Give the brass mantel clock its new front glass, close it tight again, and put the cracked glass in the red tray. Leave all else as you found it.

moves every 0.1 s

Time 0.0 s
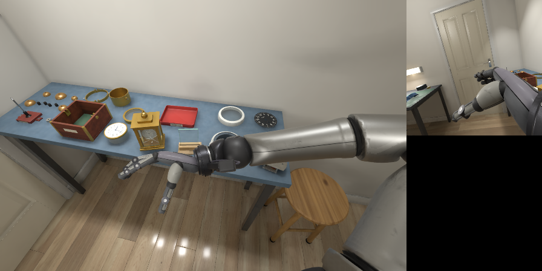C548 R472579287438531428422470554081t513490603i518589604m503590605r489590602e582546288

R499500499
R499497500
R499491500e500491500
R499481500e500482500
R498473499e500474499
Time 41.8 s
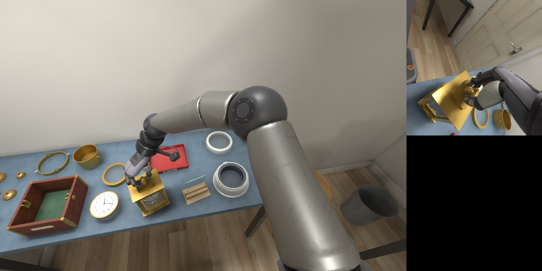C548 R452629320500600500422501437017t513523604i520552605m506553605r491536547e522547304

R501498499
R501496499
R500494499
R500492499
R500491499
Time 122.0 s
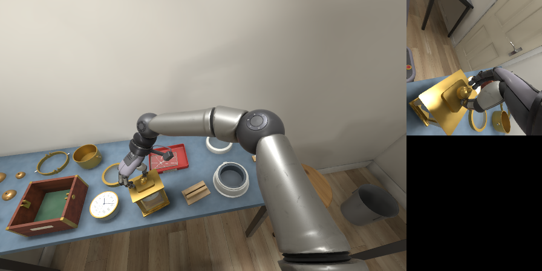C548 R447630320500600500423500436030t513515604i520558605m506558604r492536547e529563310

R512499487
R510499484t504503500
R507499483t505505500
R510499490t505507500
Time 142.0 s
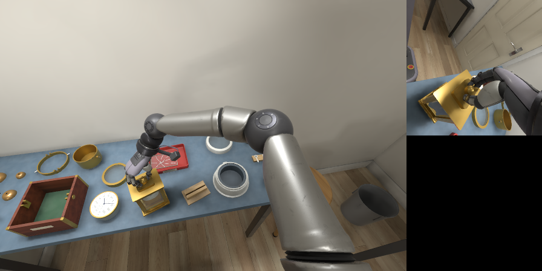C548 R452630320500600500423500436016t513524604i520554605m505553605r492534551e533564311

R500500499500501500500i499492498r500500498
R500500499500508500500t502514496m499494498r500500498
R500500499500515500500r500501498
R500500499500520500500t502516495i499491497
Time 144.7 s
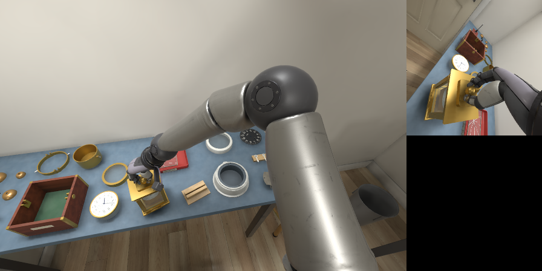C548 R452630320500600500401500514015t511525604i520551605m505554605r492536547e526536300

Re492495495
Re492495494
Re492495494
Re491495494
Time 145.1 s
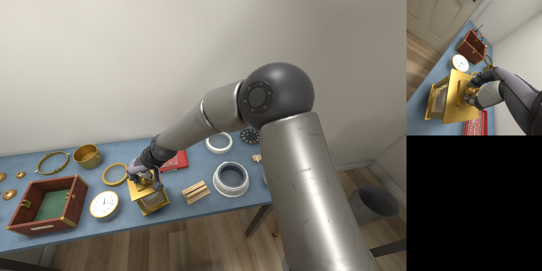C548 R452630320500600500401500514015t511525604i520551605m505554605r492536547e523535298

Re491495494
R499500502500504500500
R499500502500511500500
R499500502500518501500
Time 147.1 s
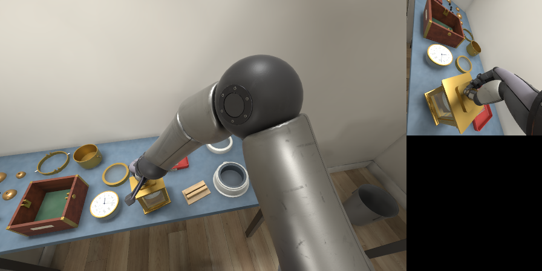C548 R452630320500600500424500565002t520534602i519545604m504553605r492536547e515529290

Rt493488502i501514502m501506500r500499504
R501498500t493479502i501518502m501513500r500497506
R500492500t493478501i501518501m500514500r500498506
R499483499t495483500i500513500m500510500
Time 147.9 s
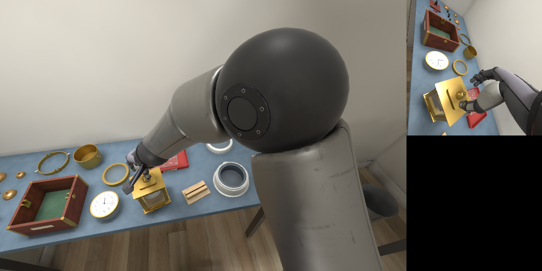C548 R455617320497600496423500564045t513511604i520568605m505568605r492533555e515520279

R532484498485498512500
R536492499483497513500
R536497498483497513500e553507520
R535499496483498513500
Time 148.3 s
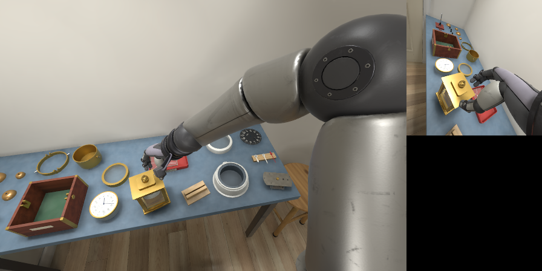C548 R466614319481595476421500562044t513511604i520568605m505567605r492533556e533519285

R534499496483498513500
R534499496483498513500
R533499497484498512500
R531500496486498511500
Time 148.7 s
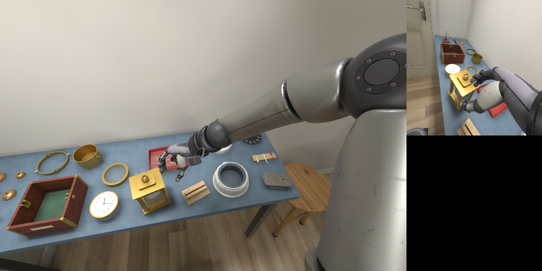C548 R478613317468584457420500560044t513511604i520568605m505567605r492533556e548523289

R525500497488498509500
R518499497491498507500
R510499498494499504500
hold
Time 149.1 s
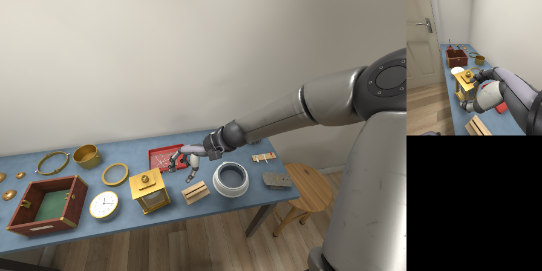C548 R484613316462576448419500559044t513511604i520568605m505567605r492533556e555527290

R500500499
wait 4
R498500500
hold
hold
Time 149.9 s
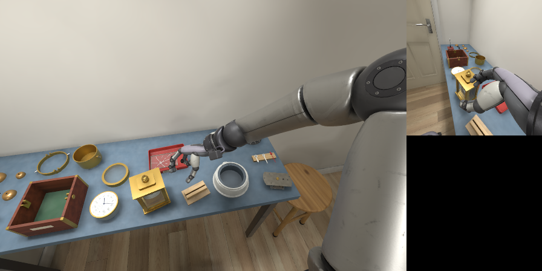C548 R484613316462576448419500559044t513511604i520568605m505567605r492533556e555527291

R499499500
hold
hold
hold
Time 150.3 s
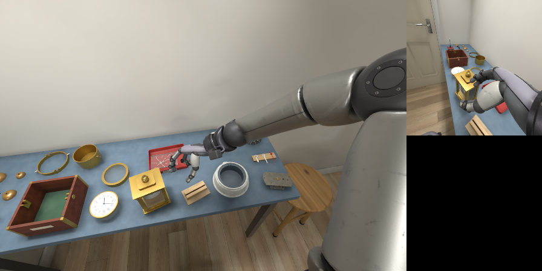C548 R484613316462576448419500559044t513511604i520568605m505567605r492533556e555527291

hold
hold
hold
hold
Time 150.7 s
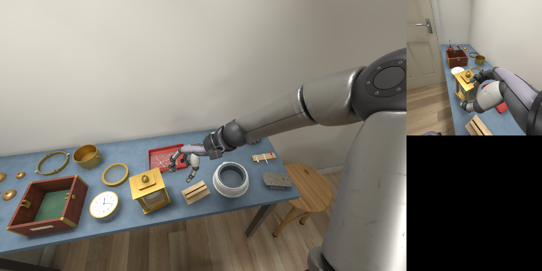C548 R484613316462576448419500559044t513511604i520568605m505567605r492533556e555527291

done
